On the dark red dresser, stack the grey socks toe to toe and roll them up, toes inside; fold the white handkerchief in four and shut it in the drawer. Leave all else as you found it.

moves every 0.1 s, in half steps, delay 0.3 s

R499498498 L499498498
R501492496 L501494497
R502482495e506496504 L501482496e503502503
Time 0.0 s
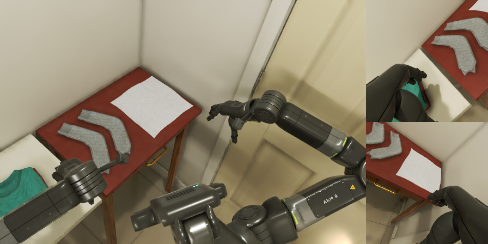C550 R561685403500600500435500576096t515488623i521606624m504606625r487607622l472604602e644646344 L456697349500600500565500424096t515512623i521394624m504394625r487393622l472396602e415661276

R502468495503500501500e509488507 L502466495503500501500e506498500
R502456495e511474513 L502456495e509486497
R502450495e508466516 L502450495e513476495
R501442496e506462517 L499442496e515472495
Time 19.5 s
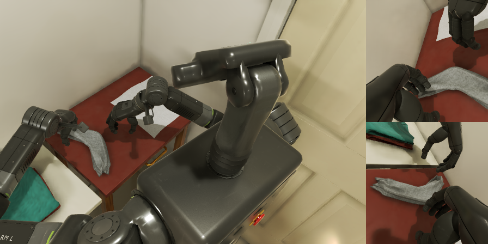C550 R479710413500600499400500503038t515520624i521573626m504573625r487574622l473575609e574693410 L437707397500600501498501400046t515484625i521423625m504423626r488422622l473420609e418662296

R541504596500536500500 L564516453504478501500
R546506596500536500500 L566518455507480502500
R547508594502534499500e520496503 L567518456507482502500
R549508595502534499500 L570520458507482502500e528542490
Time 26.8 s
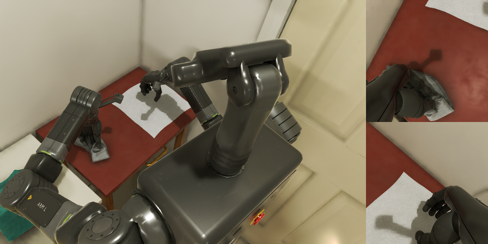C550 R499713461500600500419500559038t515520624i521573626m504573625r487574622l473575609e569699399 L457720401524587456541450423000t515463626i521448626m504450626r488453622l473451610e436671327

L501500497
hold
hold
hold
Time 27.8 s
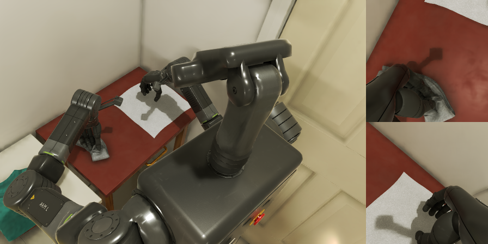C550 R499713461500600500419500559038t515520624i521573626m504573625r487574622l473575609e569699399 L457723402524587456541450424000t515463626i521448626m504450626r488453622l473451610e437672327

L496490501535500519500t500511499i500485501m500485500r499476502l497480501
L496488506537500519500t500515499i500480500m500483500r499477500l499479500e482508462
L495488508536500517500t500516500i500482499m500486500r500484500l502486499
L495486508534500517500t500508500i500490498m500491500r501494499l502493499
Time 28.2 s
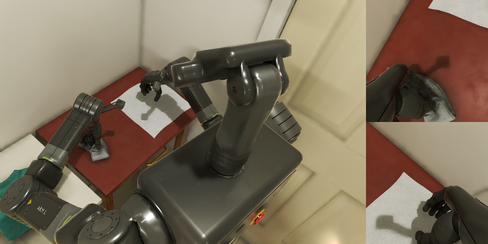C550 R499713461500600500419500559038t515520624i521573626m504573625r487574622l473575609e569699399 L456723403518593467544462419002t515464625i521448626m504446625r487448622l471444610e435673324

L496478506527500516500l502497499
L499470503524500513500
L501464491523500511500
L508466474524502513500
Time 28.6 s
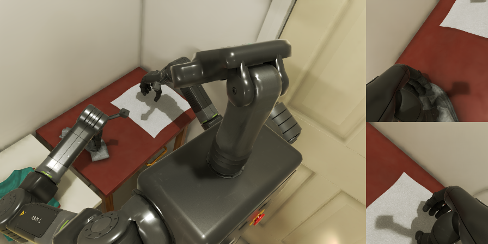C550 R499713461500600500419500559038t515520624i521573626m504573625r487574622l473575609e569699399 L455721405505599490547489413036t515479625i521428625m504429625r487428622l472426610e432675316

L518474449526504514500
L527486428526508514500
L533492414526508512500e490514408
L531496414523508511500e493510411
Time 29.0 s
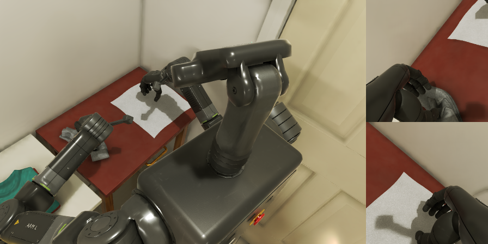C550 R499713461500600500419500559038t515520624i521573626m504573625r487574622l473575609e569699399 L455714403497600507547507412037t515479625i521427625m504428625r488427622l473425609e431677310

L522498443515506507500
L511500477
hold
hold
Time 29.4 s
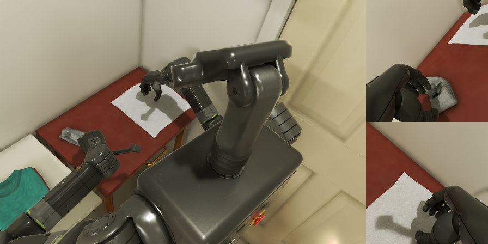C550 R499713460500600500419500559038t515520624i521573626m504573625r487574622l473575609e569699399 L461713388489596524540527412037t515479625i521427625m504428625r488427622l473425609e429680293

hold
hold
L500514506510502505500
L501530515520504510500
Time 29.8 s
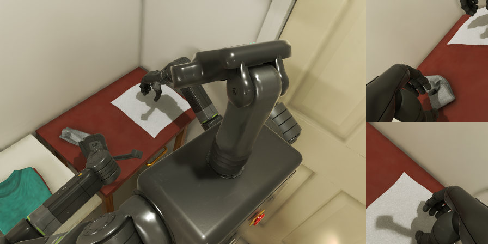C550 R499713461500600500419500559038t515520624i521573626m504573625r487574622l473575609e569699399 L461713387489596525540528412037t515479625i521427625m504428625r488427622l473425609e429680290

L503540514520504510500
L502536512515504507500
L500532511510502503500
L499528509
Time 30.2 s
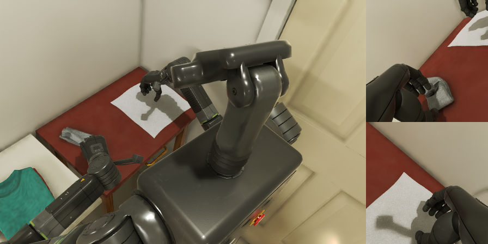C550 R499713461500600500419500559038t515520624i521573626m504573625r487574622l473575609e569699399 L461717389485593534537537415037t515479625i521427625m504428625r488427622l473425609e430682288

L498518507
L499506503
hold
hold
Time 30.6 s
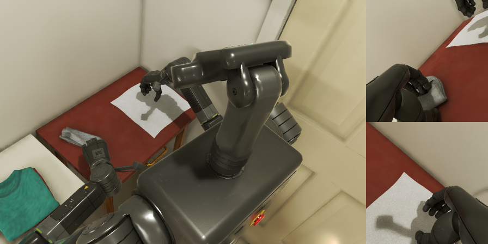C550 R499713461500600500419500559038t515520624i521573626m504573625r487574622l473575609e569699399 L461723392484591539535542416036t515479625i521427625m504428625r488427622l473425609e434686286

L499502498503500501500t500494500i500504500m500505500r500506500l500505500
L499502498505500502500
L498504501508500504500i500504500m500505500r500506499l500505500
L498502501508500504500t500496500i500504500m500506500r500506499l500505500e503500497
L499502498506500504500t500496500i500504500r500506500l500505500
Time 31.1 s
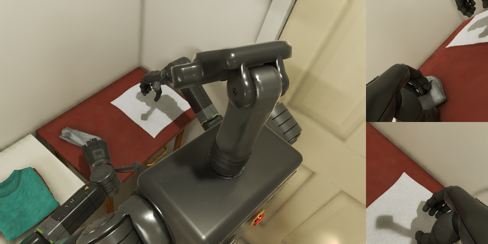C550 R499713460500600500419500559038t515520624i521573626m504573625r487574622l473575609e569699399 L461723392484590540535543417031t515475624i521429625m504430626r488430622l473428609e434686286

L499502498505500502500i500504500m500506500l500505500
L500502500507500502500t500496500i500504500m500506500r500505500l500505500
L500502500507500502500t500497500i500504500m500506499r500505500l500505500
L500502500508500504500t500496500i500504500m500506499r500505500l500505500
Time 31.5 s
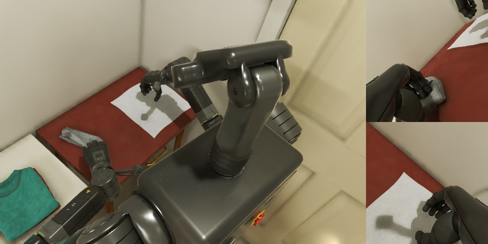C550 R499713461500600500419500559038t515520624i521573626m504573625r487574622l473575609e569699399 L461724392481588544534548419017t515469624i521435625m504438626r488438622l473435609e435687284

L500502500508500504500t500496500i500504500m500505500r500505500l500505500
L500502500508500504500t500496500i500504500m500505500r500506500l500505500
L500502500505500502500t500496500i500504500m500505500r500506500l500505500
L500502500505500502500t500496500i500504500m500506500r500506500l500505500
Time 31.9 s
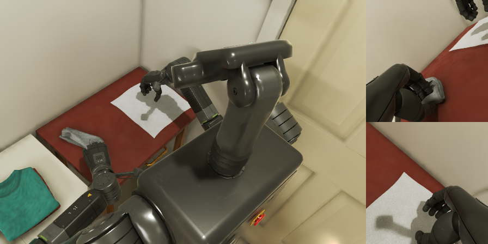C550 R499713460500600500419500559038t515520624i521573626m504573625r487574622l473575609e569699399 L461724392480585548533552421008t515465624i521439625m504444625r488444622l472441609e436687283

L500500500504498501500t500495500i500505500m500506499r500505500l500505500
L499488498496494489500t500495500i500505500m501506499l500505500
L499474498485490476500t500499499i500506499m501504498
L497462499478490470500i500507499m501503498
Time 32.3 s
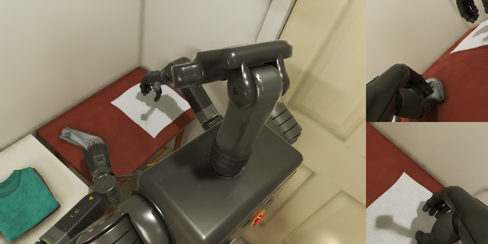C550 R499713460500600500419500559038t515520624i521573626m504573625r487574622l473575609e569699399 L461725393478583552532556423002t515462625i521443626m503448627r487451622l472447609e437688282

L499462498476490468500i500507499e473476531
L497466499476488470500i500506499e476476534
L496468499476486470500t500493499i499503499m500503499
L494470502476484470500t501488497i499504498m500504498
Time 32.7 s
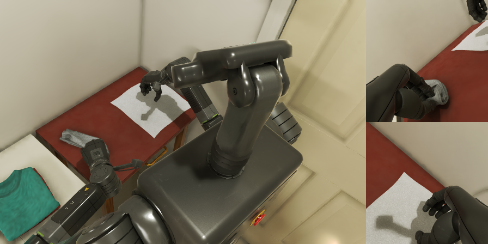C550 R499713461500600500419500559038t515520624i521573626m504573625r487574622l473575609e569699399 L461720392490590542545542421001t515464625i521447626m504450626r488453622l472451609e435687284

L493472505476484470500t501483495i499506497m500505498
L489476510479482471500t502483495m500505498
L483480512477480472500m501505498
L480486516476480475500i499506498m501505498
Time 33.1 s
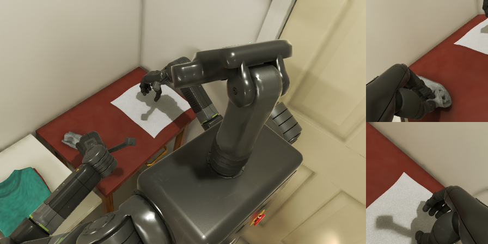C550 R499713461500600500419500559038t515520624i521573626m504573625r487574622l473575609e569699399 L460714392506596526559518421000t515465625i521450625m504450626r488453622l472451609e432683291

L476488522475480477500t502482495m501506498
L473494525475478477500e498482554
L471496525473478478500i500508497
L471504525472478481500
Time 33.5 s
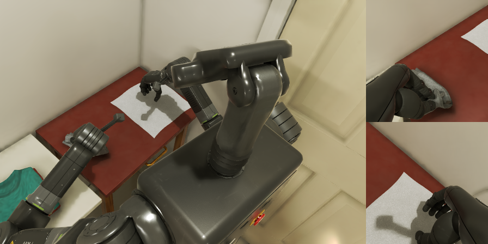C550 R499713461500600500419500559038t515520624i521573626m504573625r487574622l473575609e569699399 L457711395524597510572490431000t514464626i521450626m504451626r488453622l472451609e431680302

L471510525471480485500
L471518525470480488500t502483494
L471524525470482488500i498508497
L475530520475486490500
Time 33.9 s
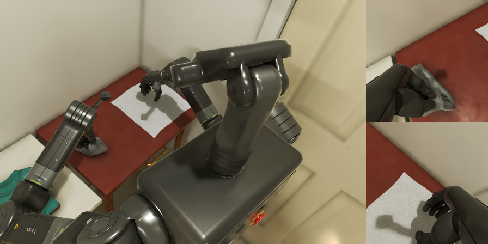C550 R499713461500600500419500559038t515520624i521573626m504573625r487574622l473575609e569699399 L452711399536593498577469445000t514463626i522450626m504450627r488453622l472451609e431677310

L480532516481490494500
L485536512486492497500
L486536509490494497500
L491524505
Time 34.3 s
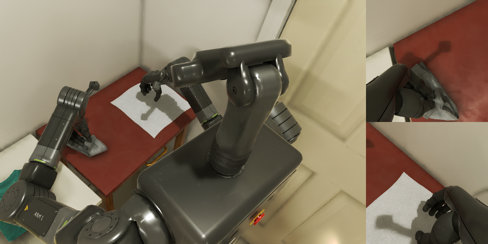C550 R499713461500600500419500559038t515520624i521573626m504573625r487574622l473575609e569699399 L447717404544588485579453461000t514463625i521449626m504450627r488453622l472451609e435674322

L496508501498500501500
hold
hold
L501498497
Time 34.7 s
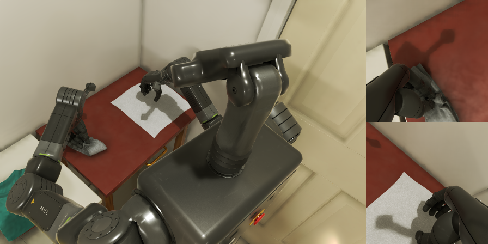C550 R499713461500600500419500559038t515520624i521573626m504573625r487574622l473575609e569699399 L445723405547586481580449467000t514463625i521449626m504450627r488453622l472451609e438674327

L501498497503500503500
L499496498507500514500t502492497i500500499m500498498r499493501l498494501
L496492499512500528500t501507499i500486501m500488500r499482501l498485502
L492490501515500535500t501518499i499479500m500479500r499474500l500474500
L490490502516500537500t501521500i499478499m500477500r500480499
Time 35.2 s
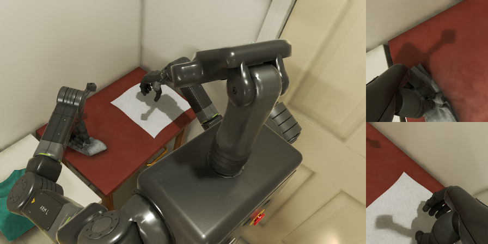C550 R499713461500600500419500559038t515520624i521573626m504573625r487574622l473575609e569699399 L445723405546587481580450466000t514463625i521449626m504450627r488453622l472451609e438674327

L488488502515500535500t500514500i500487499m500485499r501489499
L489486504515500535500t500505500r501495499l501495499e494496494
L491478503513500529500m500499499e491492499
L492468503511500524500l501498500
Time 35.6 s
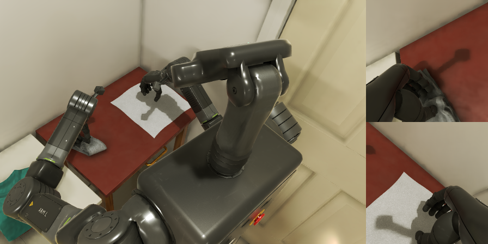C550 R499713461500600500419500559038t515520624i521573626m504573625r487574622l473575609e569699399 L442721406522597491589476462037t515480625i521428626m504428626r487427622l471426610e436675324

L502462495510502522500
L519462487511506524500
L543470472513512525500
L562482460513516525500
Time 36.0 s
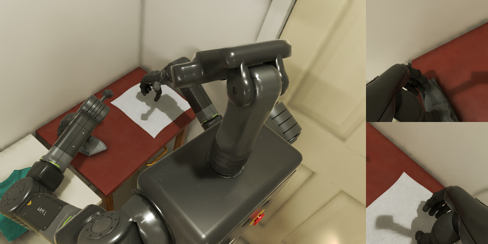C550 R499713461500600500419500559038t515520624i521573626m504573625r487574622l473575609e569699399 L440718408504600498592495461042t515482625i521425625m504425625r487424621l472422609e435674323

L574492452513520525500e501516478
L576498451511520526500e502514482
L550498467508514516500
hold
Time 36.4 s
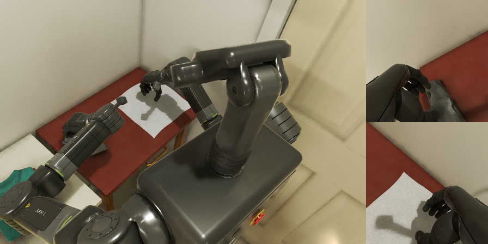C550 R499713461500600500419500559038t515520624i521573626m504573625r487574622l473575609e569699399 L448712402485598509587517454042t515482625i521425625m504425625r487424621l473422609e434676319

L501498497
L499500498
hold
L501508497504506505500
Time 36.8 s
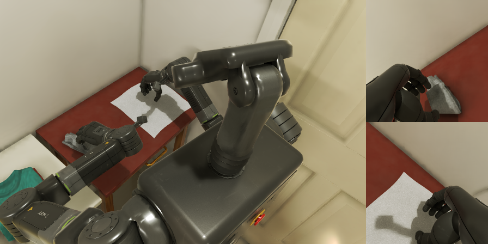C550 R499713461500600500419500559038t515520624i521573626m504573625r487574622l473575609e569699399 L456711397477596515581528448042t515482625i521425625m504425625r487424621l473422609e435677318

L504522499509516514500
L506534498512522517500
L504538501512522515500
L501536502510516511500
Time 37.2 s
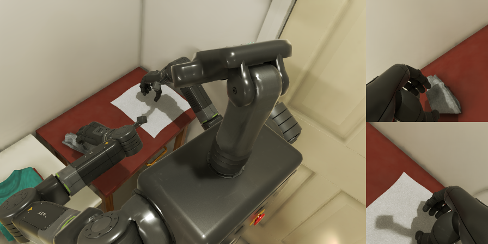C550 R499713461500600500419500559038t515520624i521573626m504573625r487574622l473575609e569699399 L456712397476596516580529447042t515482625i521425625m504425625r487424621l473422609e435677317

L495536504
L495528504
Le499498503
hold
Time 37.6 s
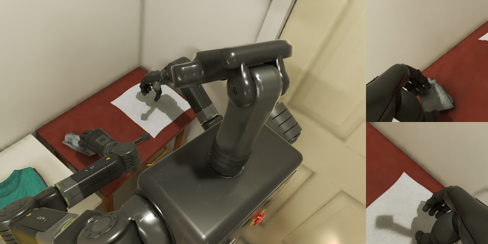C550 R499713461500600500419500559038t515520624i521573626m504573625r487574622l473575609e569699399 L457719398469591527568541439042t515482625i521425625m504425625r487424621l473422609e434679313

hold
hold
L499502498501500502500t500495500i500505500m500505500r500505500l500504500
L499502498503500503500
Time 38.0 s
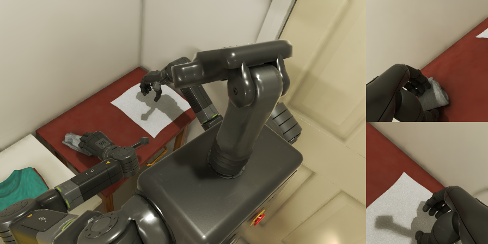C550 R499713461500600500419500559038t515520624i521573626m504573625r487574622l473575609e569699399 L456723399469591528567542439041t515481624i521425625m504425625r487424621l473422609e434679312

L499502498504500505500i500505500m500505500r500505500l500504500
L500502500504500505500t500496500i500505500m500505500r500505500l500504500
L500502500504500505500t500496500i500505500m500505500r500505500l500504500
L499502498506500504500i500505500m500505500r500505500l500504500
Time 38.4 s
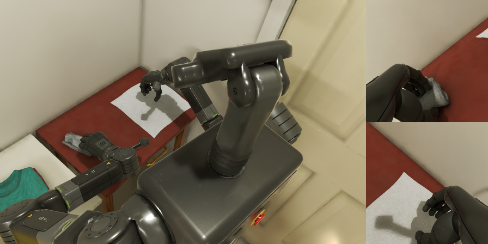C550 R499713461500600500419500559038t515520624i521573626m504573625r487574622l473575609e569699399 L456723399467590530567544440031t515476624i521430625m504430625r487429621l472426609e434680312

L499502498506500504500t500496500i500505500m500505500r500505500l500505500
L499502498504500505500t500496500i500505500m500505500r500505500l500505500
L499502498504500505500t500496500i500505500m500505500r500505500l500506500
L499502498504500505500t500497500i500506500m500505500r500505500l500506500
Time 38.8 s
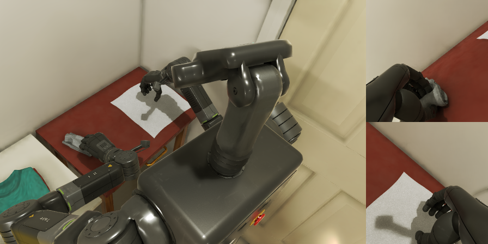C550 R499713461500600500419500559038t515520624i521573626m504573625r487574622l473575609e569699399 L456724399465588533565548441021t515471624i521436625m504436625r487435621l472431609e435681312

L499502498504500505500t500496500i500506500m500506500r500505500l500506500
R499498498 L501502497504500505500t500496500i500506499m500506499r500505500l500506500
L499502498504500505500t500496500i500507499m500506499r500505500l500506500
L499504498504500505500t500495500i500507499m500506499r500505500l500506500
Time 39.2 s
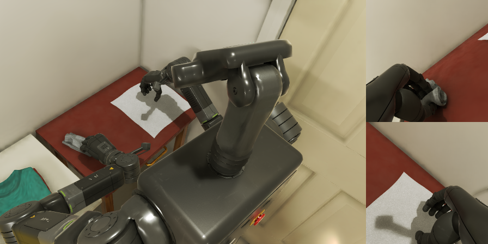C550 R499713461500600500419500559038t515520624i521573626m504573625r487574622l473575609e569699399 L456724399462585535563552442011t515467624i521441626m504441626r487441622l472439610e435681312

L499504498506500504500t500500499i499507499m500506499r500505500l500506500
Lt500500499i499505499m500507499r500505500l501506500
L505490496490500491500i499503499m501508499r500505500l501505500
L512474493479500478500t500498500i500505499m501503499r500504500
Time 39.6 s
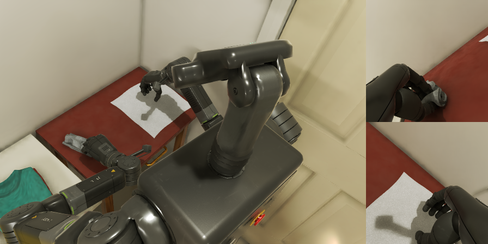C550 R499713461500600500419500559038t515520624i521573626m504573625r487574622l473575609e569699399 L456724399459583537561555444007t515466625i522443627m504444626r487447622l472445610e436682312

L514462493473500472500t500492499i500507498m501503498e483476511
L513458495472500470500t501486497i499509497m500503497e482474515
L506462498472500470500t501484495i499509496m500505497e485474516
L498466501472500470500i499509497e486476514
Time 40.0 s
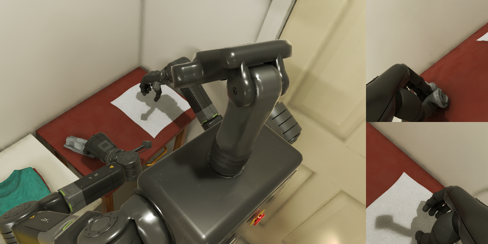C550 R499713461500600500419500559038t515520624i521573626m504573625r487574622l473575609e569699399 L458721398467589531566545440007t515469625i521446626m504448627r487452622l473451610e435681312

L489470506475500471500e486474514
L482474509475500471500t501486496
L471478513472500470500
L460484519472500470500
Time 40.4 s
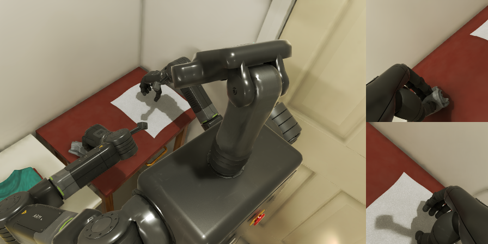C550 R499713461500600500419500559038t515520624i521573626m504573625r487574622l473575609e568699399 L459714398489599510573514433004t515466625i521447626m504448626r487453622l473451610e431675315

L453492523474500469500t501485496
L447500524474500469500i499509497
L443508525475500471500
L441518526475500473500i499510496m501505498
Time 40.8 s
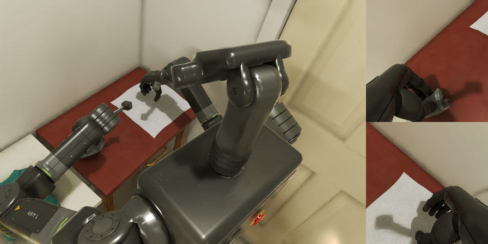C550 R499713461500600500419500559038t515520624i521573626m504573625r487574622l473575609e568699399 L453712400508599493574489433004t515467625i521447626m504448626r487453622l473451610e429671317

L449526523479500478500t501485495m501506498
L457532518485500482500t501484495
L469534513490500489500
L476534509494500494500
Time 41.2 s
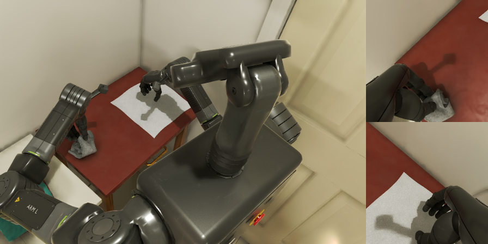C550 R499713461500600500419500559038t515520624i521573626m504573625r487574622l473575609e569699399 L443714405528593475569462438004t515467625i521448626m504448626r487453622l473451610e430667323

L486522503
hold
hold
hold
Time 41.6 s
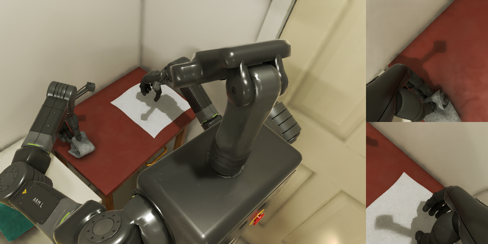C550 R499713461500600500419500559038t515520624i521573626m504573625r487574622l473575609e569699399 L437721408535588468565453441004t515467625i522448626m504449626r487453622l473451610e433666329

hold
L498494501510500511500t501484495i499509497m500505498
L498492501521500522500t500491497i499502499m499498499r500494501l499495500e483504470
L496490501527500528500t500503499i499489500m499488500r499483501l498482501
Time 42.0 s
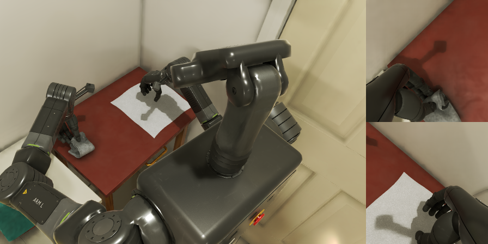C550 R499713461500600500419500559038t515520624i521573626m504573625r487574622l473575609e569699399 L436722407534588468565453440004t515467625i522448626m504449626r487453622l473451610e433666329

L492488503527500528500t500512499i499482500m500484499r499476500l499474500
L491488505527500528500t500514500i500481499m501481499r500480500l501481499
R503498503 L492486507525500529500t500511500m501488500r501489499l502492499
R516500520500506500500 L494478506522500524500t500504500i500495499m500494500r501496499l501496499
